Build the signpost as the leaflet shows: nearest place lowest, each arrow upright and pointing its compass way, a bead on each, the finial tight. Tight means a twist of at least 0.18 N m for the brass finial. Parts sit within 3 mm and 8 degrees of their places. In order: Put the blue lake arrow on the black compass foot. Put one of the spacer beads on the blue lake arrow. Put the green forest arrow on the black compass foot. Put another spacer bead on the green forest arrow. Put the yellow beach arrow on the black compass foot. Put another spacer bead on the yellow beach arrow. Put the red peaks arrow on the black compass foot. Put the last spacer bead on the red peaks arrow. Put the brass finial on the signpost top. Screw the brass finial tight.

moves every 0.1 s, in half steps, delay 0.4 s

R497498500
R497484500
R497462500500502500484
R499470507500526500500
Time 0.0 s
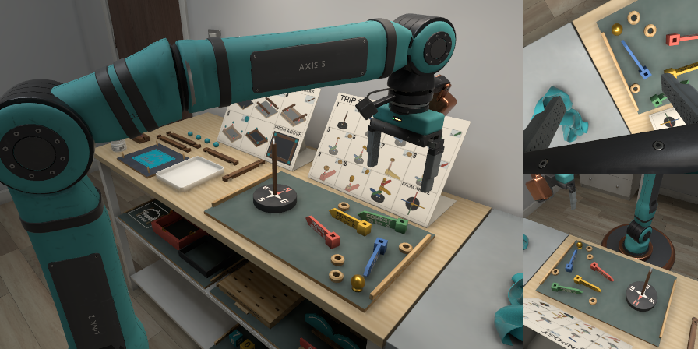C528 R561587403500600500444500583110

R500506517500560503482
R501556528499594504500
R504586534499614507484
R502600538499624507500
R504604540502628507488
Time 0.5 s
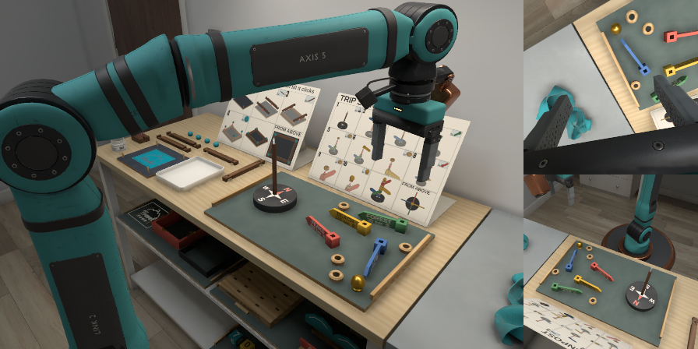C528 R561584405500600500456500590076

R504606540503630506500
R504604542503630506490
R505604541504630504500
R507604542504630504493
R507604542506630503500
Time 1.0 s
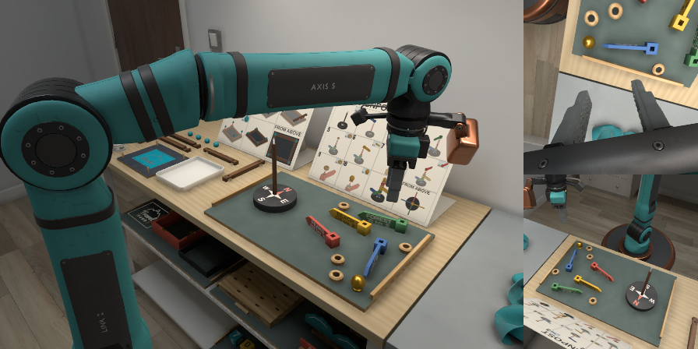C528 R562605413495600503544500590047

R507604542507630501496
R507598539506622500500
R507588534507610498500
R508568527504590498500
R505550521504566498500
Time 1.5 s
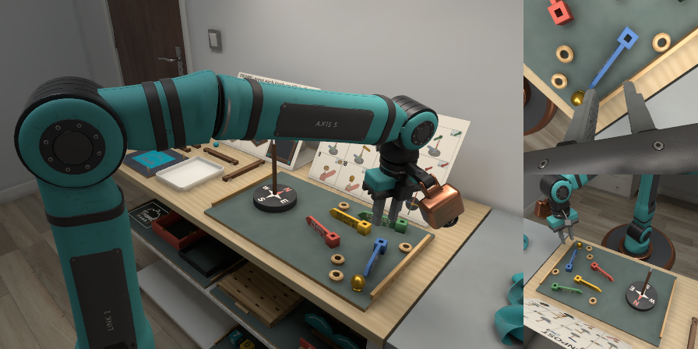C528 R564629422498599510599500513026

R502528513501540499500
R500514506501520499497
R500502500501506499497
R499498499
hold
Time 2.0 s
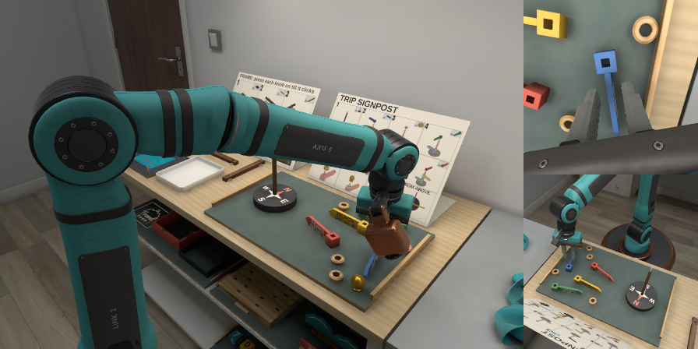C528 R565644428507599512587500451026

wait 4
R497496500
hold
hold
hold
R497516497
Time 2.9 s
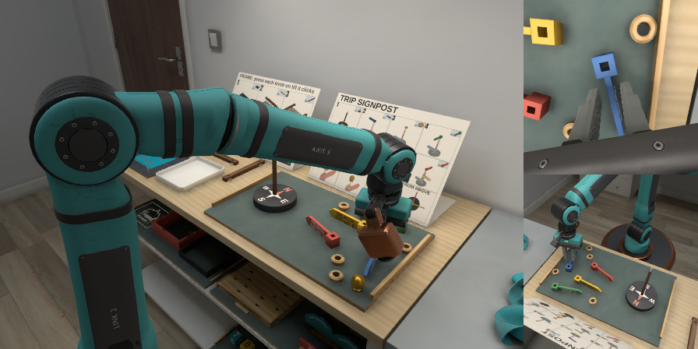C528 R565644428507599512586500448023

R496534499499502501500
R496548499
R497544500
R499528499
hold
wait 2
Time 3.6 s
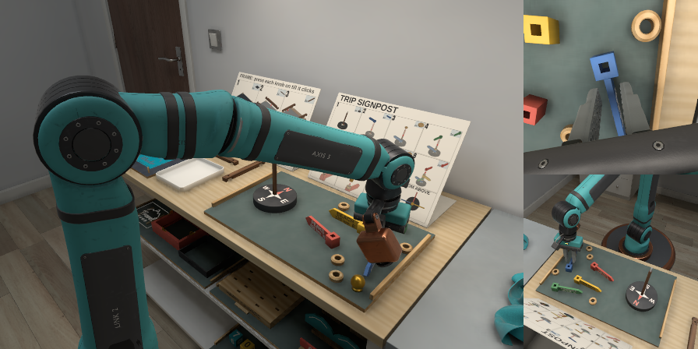C528 R565650428507599512585500448023

R497498500501500499477
hold
hold
hold
R499494499
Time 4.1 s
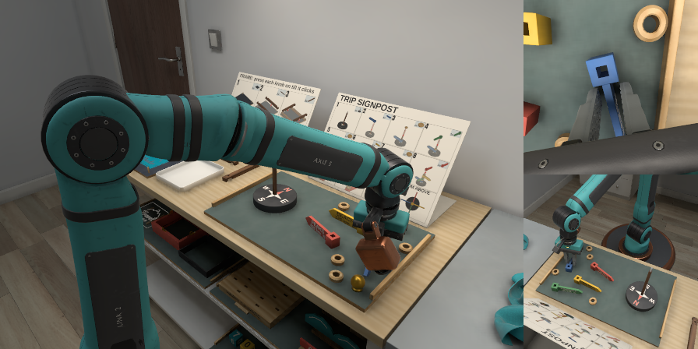C528 R565653428507599512585500448014

R499474499
R494450503500494500500
R481432520500466500500
R467428541500434500500
R451428561500400500500
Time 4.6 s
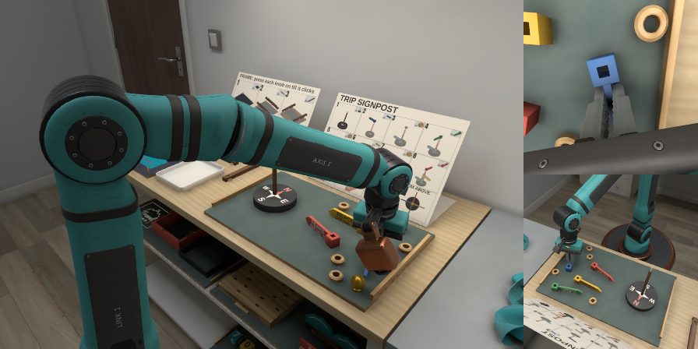C528 R565652428507599512585500448007

R441426571500382500500
R434424575500372500500
R434424575501370501500
R434426575501370501500
R436426574501368501500
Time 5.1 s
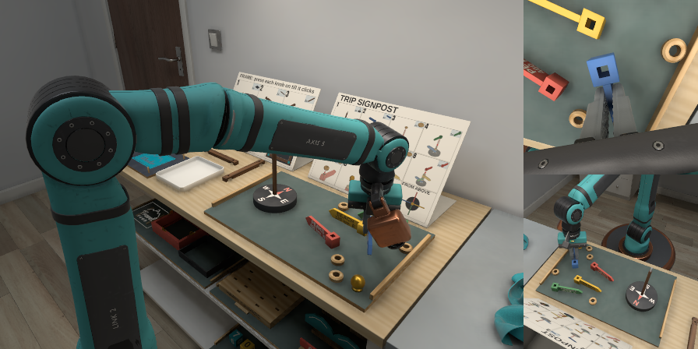C528 R558637437501599513600500496007

R436426574501368501500
R437426573501368501500
R438426574501370501500
R438426574501370501500
R438428574501370501500
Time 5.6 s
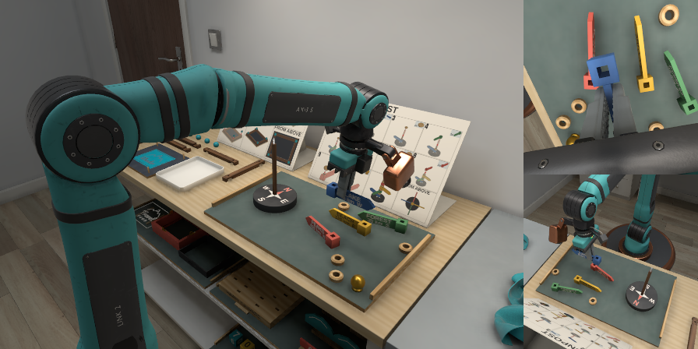C528 R544621453489599508558500582007

R438432574501370501500
R440440575500370500500
R438450577500370500500
R439460580499370501500
R437468581500370503500
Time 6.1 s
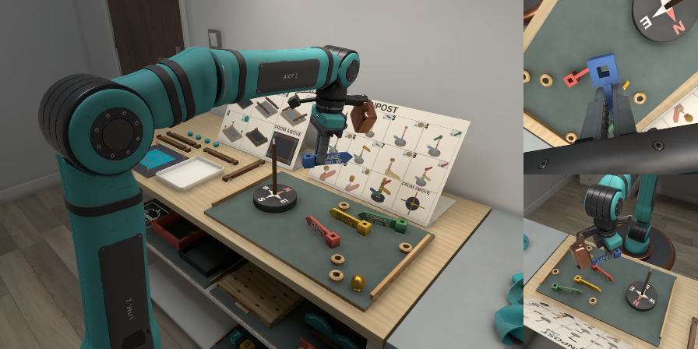C528 R531606469487599495464500593007

R436478585500370503500
R435488587501372501500
R439496582501382501500
R447502574501396501500
R461504556501420501500
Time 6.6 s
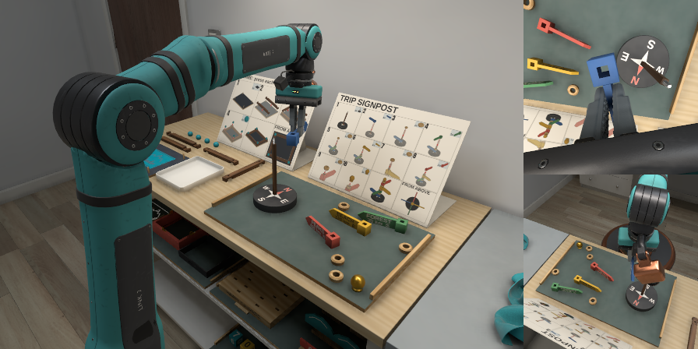C528 R518597487497599486402500521007

R471502539500444500500
R484500520500470500500
hold
hold
hold
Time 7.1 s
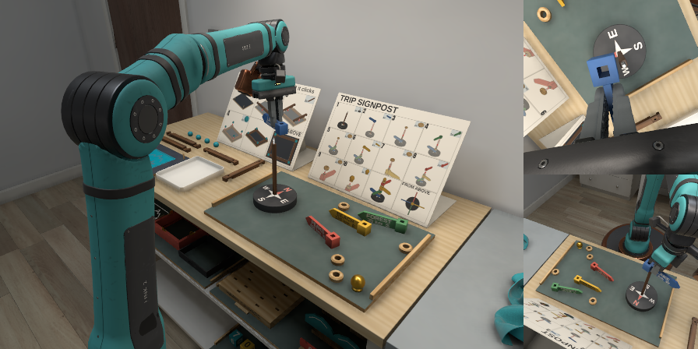C528 R507598502507599488414500450007

hold
hold
hold
R500496494
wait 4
R488500486500498500500
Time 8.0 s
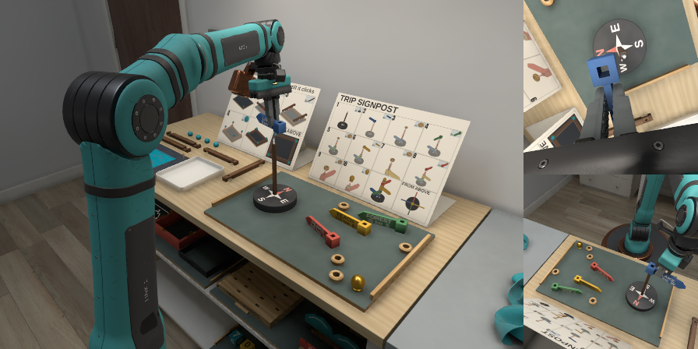C528 R506598503508599488416500445007

R477502478
R472504474
R477508478503498500500
R488520486
R496528493
R498528496
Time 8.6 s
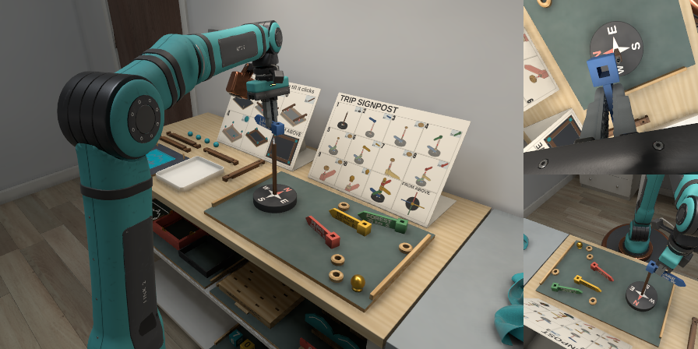C528 R503598501508599488417500444007

R500524497
R498522496
R500518497
R500510497
hold
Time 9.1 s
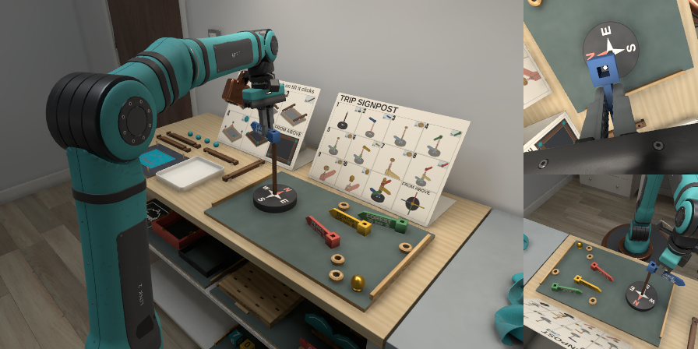C528 R502604499508599489417500444007

hold
hold
R500516497
R500536497
R500560497
R499574499
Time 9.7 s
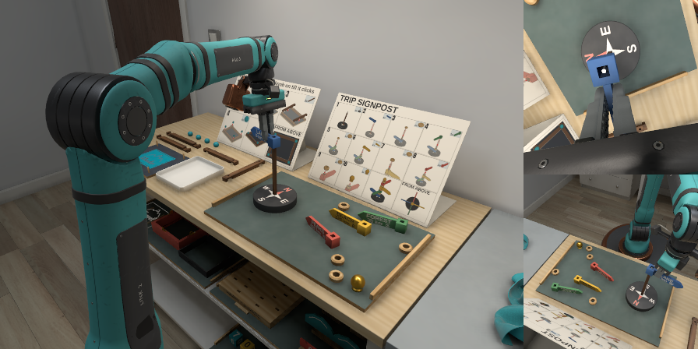C528 R502607499508599489417500444007

R499584499500500500500
R499588499
R500588497
R500588497
R500586497
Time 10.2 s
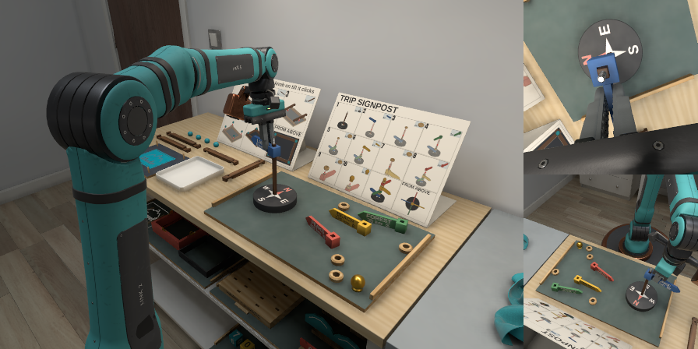C528 R502618499508599489417500444007

R500582497
R500568497
R500550497
R499528499
hold
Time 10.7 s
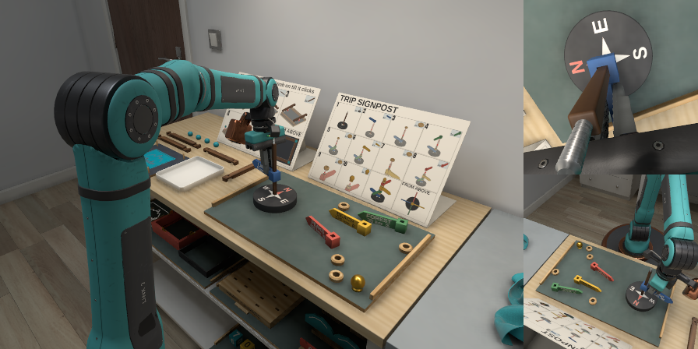C528 R502637499508599488417500444007

hold
hold
R500498497500500500517
hold
hold
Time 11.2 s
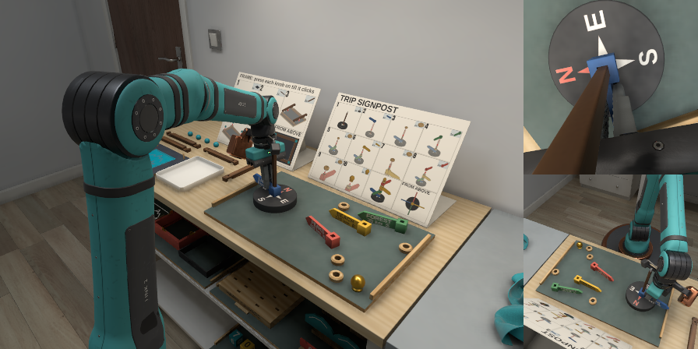C528 R502646499508599489417500444007

hold
R500494497
R500474497
R499448499
R499408499
R499378499
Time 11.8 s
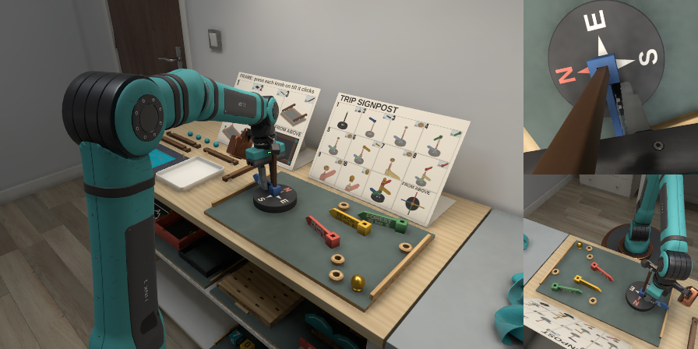C528 R502646499508599488417500444024

R500356497
R499348499
R490348510
R489354520499500499505
R520388514496500496500
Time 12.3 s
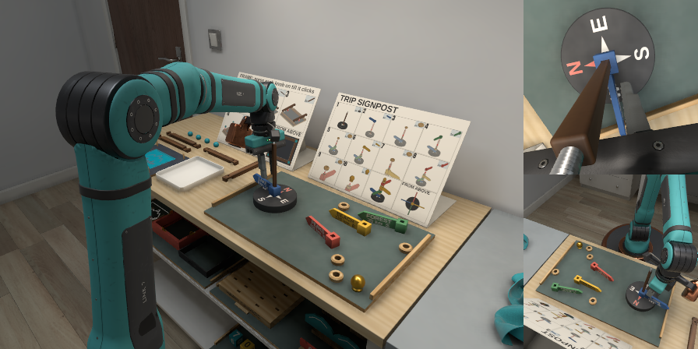C528 R502631500508599489417500444024

R563426494491500495509
R607472466489500495500
R629502443487500493504
R630538436488500492500
R624566438487498490500
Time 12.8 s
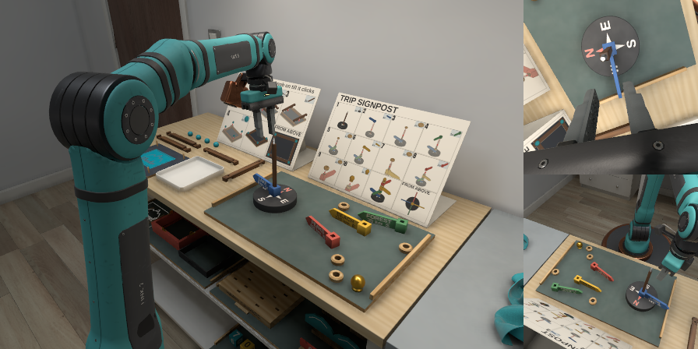C528 R502601502509599488417501444033

R612596452487498490500
R602612459487498490504
R592624466490498490500
R585628468490498490500
R580624471491498492500
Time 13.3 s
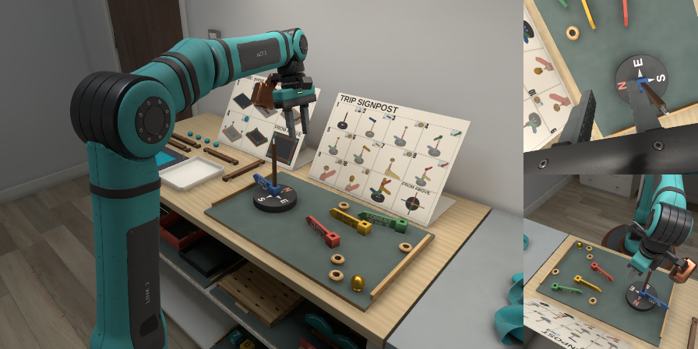C528 R529606491514597479418500443037

R574614474491500492503
R559592479493500493500
R542568485
R522536491497498497500
hold
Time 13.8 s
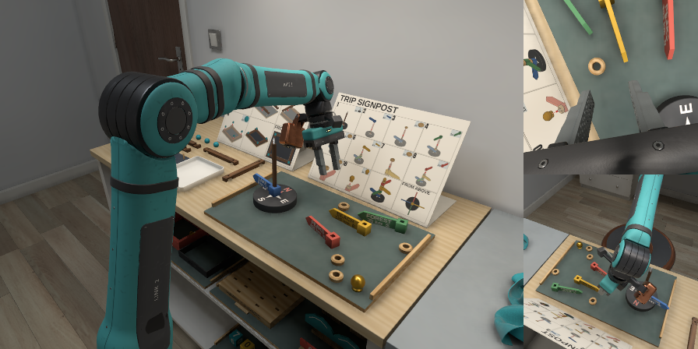C528 R548633485519594472418500443044

R501502496
hold
hold
R500518497
R500540497
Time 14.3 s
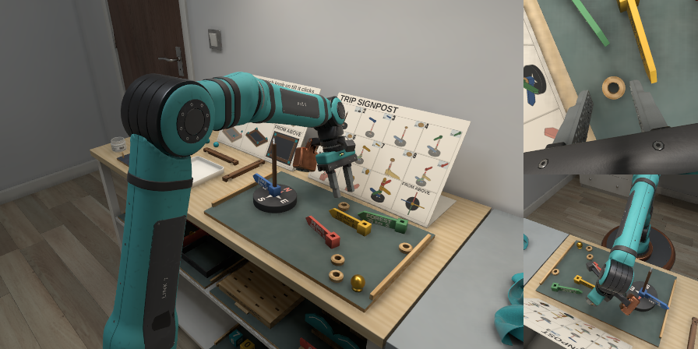C528 R555644482522592469418500442044

R500554497
R499550499
R497532497
R499514499
hold
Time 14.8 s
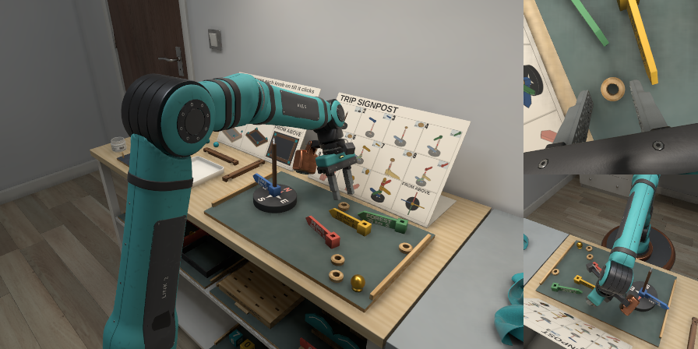C528 R555649482522592469418500442044

hold
R500496497500500500476
hold
hold
hold
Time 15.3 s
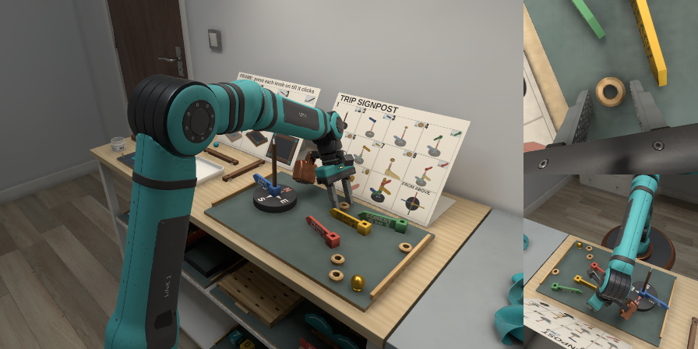C528 R555654482522592469418500442044

R500494497
R500476497
R500452497
R499414499
R499386499
R499362499
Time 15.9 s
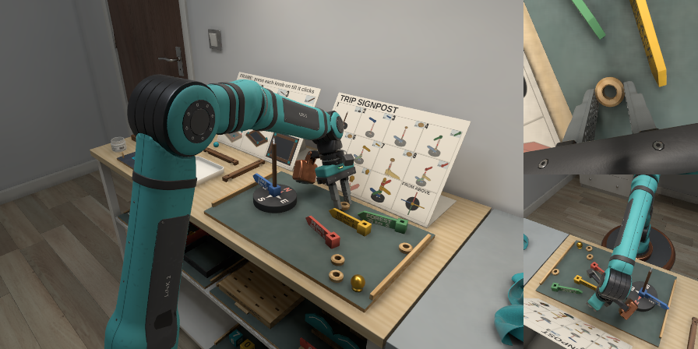C528 R555653482522592469418500442031

R496352499
R484350502
R465356508
R435370516
R410388525
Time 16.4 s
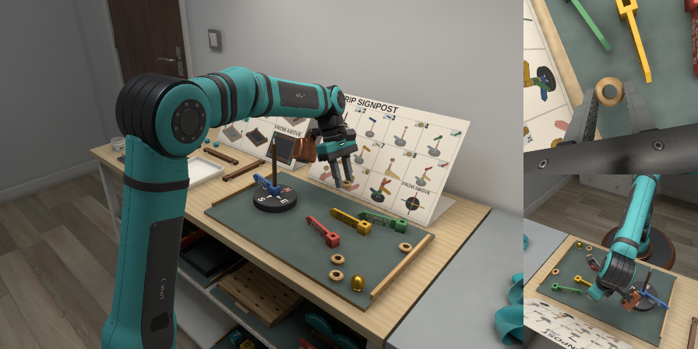C528 R555630482522592469418500442031

R386414533
R371436538
R361460539
R357478541
R362494541
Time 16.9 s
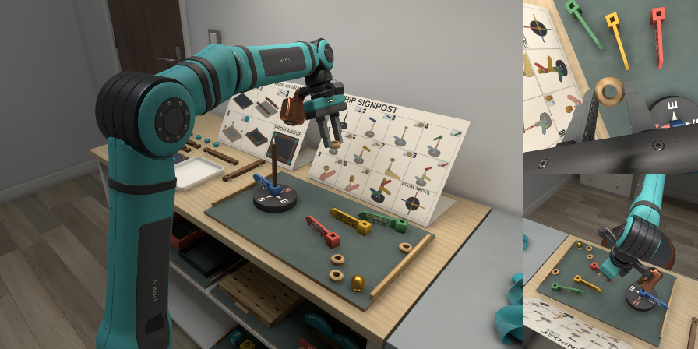C528 R541603487523592469418500442031

R372502536501498501500
R399506528
R426508518
R458506510
hold
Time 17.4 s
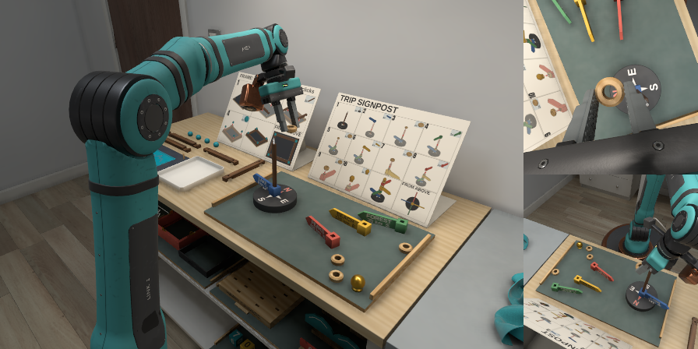C528 R512598496523592469419501442031

hold
hold
R508500486
R516504474
R519506468
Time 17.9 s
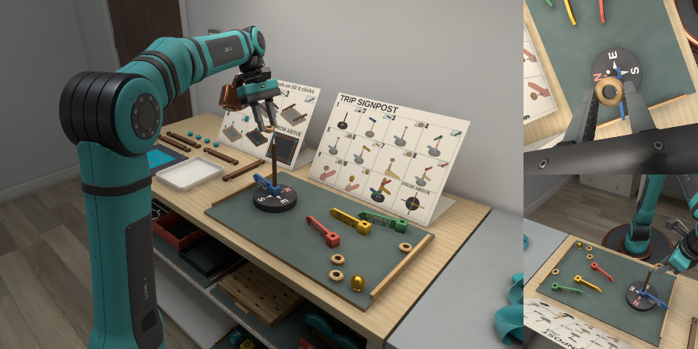C528 R502599498523592469419500441031

R513510474
R507518484
R503526491
R501530496
R500528497
R499522499500500500500
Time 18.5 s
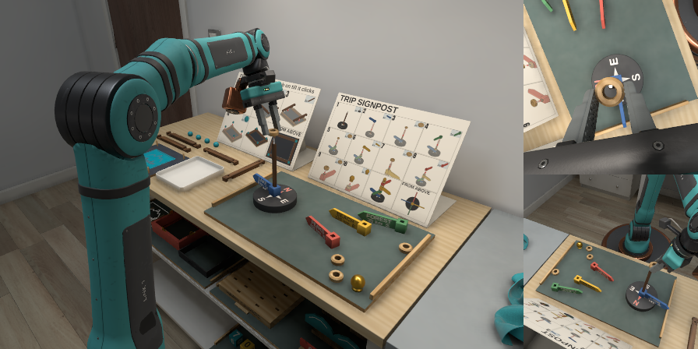C528 R505601494522593469419500441031

R499516499
R500510497
R500504497
hold
hold
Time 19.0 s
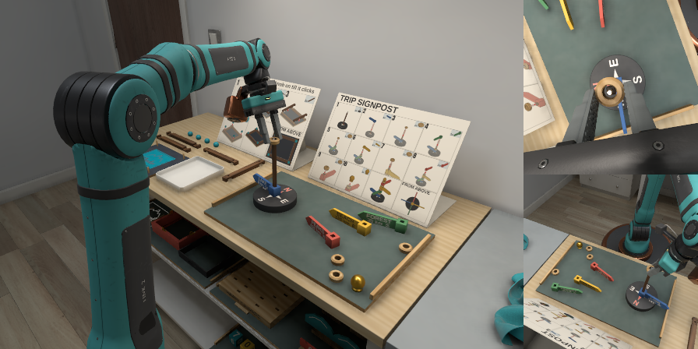C528 R505608494523592469419500441031

R500514497
R500536497
R500562497
R499578499
R497586497
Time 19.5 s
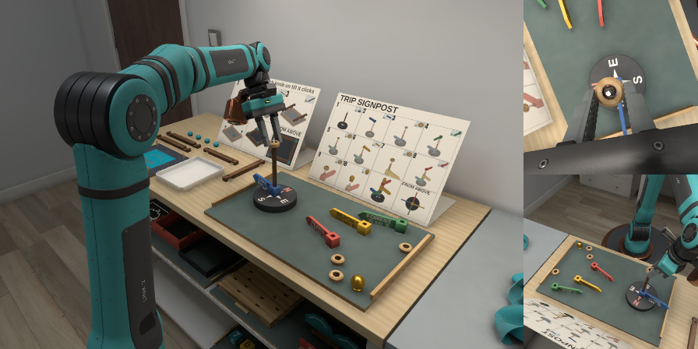C528 R505609494522592469419500441031

R498588496
R498588496
R500584497
R499572499
R499554499
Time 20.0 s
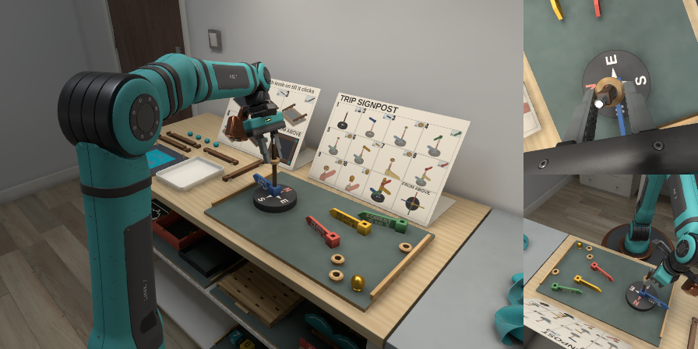C528 R505626494523592469419500442031

R499528499
R500510497
hold
hold
R500498497500500500515
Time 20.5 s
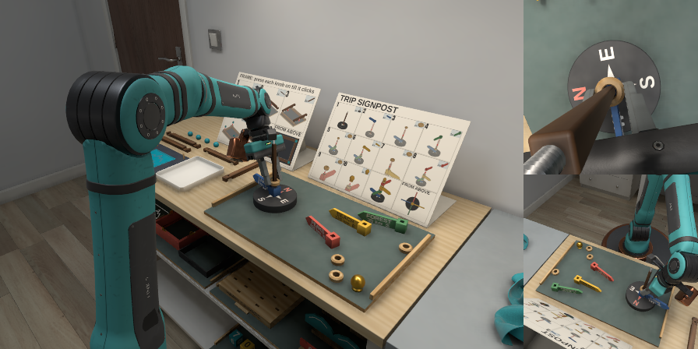C528 R505641494523592469419500441029

hold
hold
hold
R500482497
R500458497
R500422497
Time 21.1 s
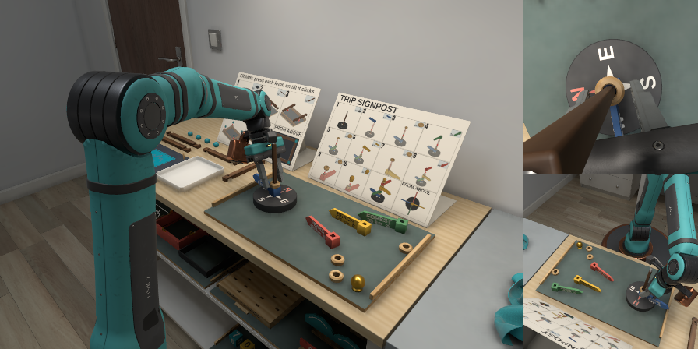C528 R505641494522592469419500441044

R499384499
R501356499
R504340496
R528348485501498501497
R563368469503492503500
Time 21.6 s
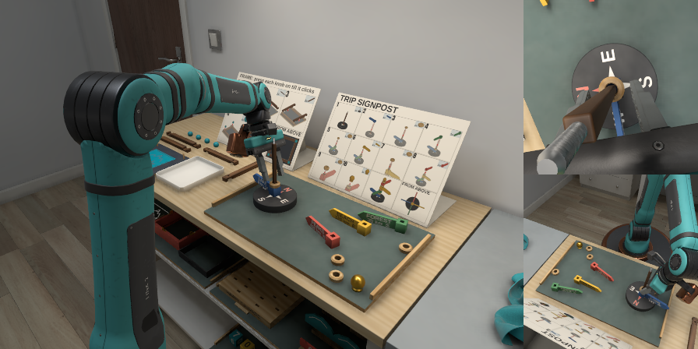C528 R505630494523592469419500441044

R600408449506488505496
R628450437507484507500
R642490431507484507496
R647520429509482505500
R641546432509480505500
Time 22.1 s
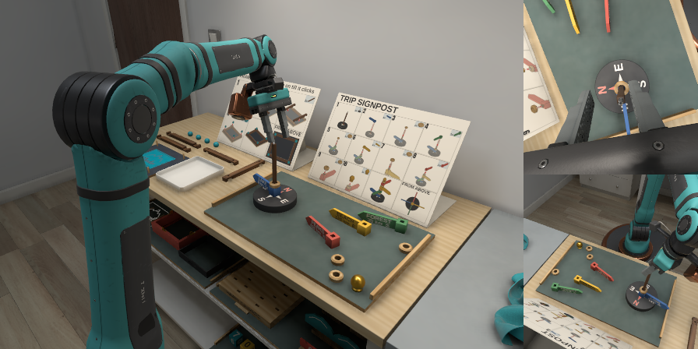C528 R514601490522593472421500438037

R634570434510480507500
R624590438509480508495
R617604443507482507500
R612612446507482507500
R607616447507482507500
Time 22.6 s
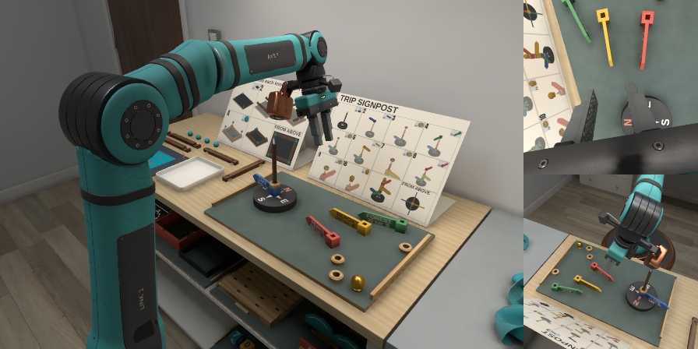C528 R544605476519596481430500428033

R603616449506482508497
R599612451506482508500
R587596458506486505500
R566574466504488504500
R540546478503492503500
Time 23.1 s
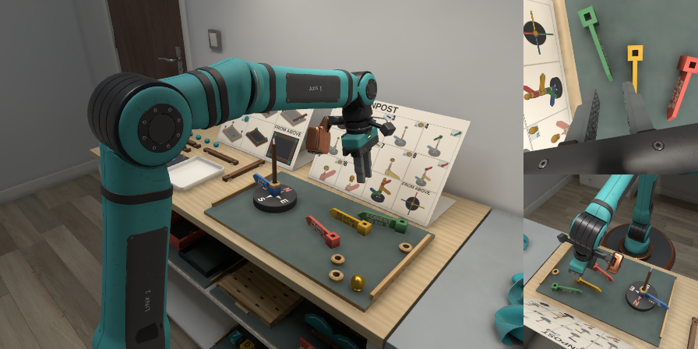C528 R568629465515598489441500419025

R519522488
hold
hold
hold
hold
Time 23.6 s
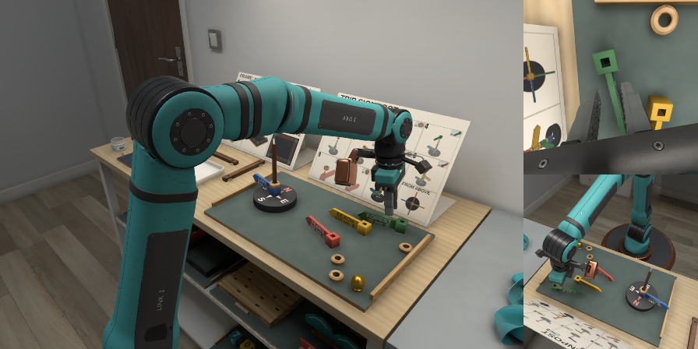C528 R582644458512599493448500415025

hold
R499498501
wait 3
R496516499
R496534499
R496546499
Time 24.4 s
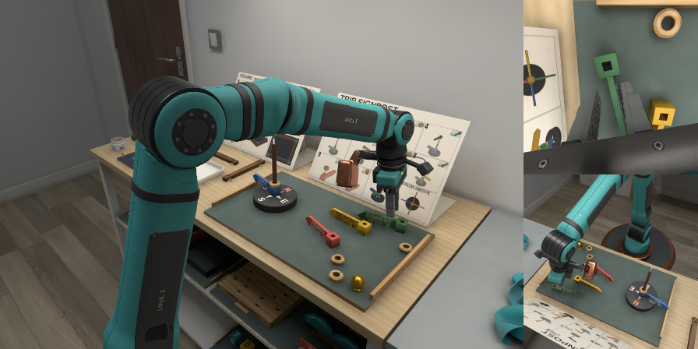C528 R582644458512599493448500415025

R499542499
R499528499
hold
hold
hold
R499496499500500500475
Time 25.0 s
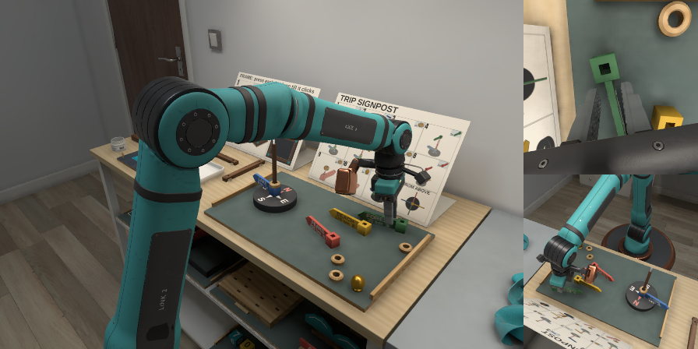C528 R582652458512599493448500415025

hold
hold
hold
R499494499
R499476499
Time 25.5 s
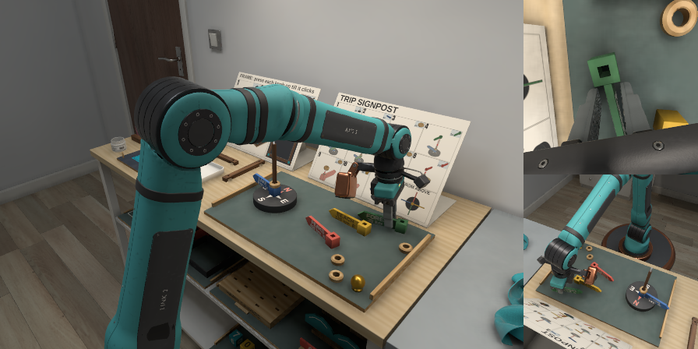C528 R582653458512599493448500415013

R497448500500498500500
R485412505500490500500
R473384511500480500500
R458366515500470500500
R452356518500464500500
R447354521500460500500
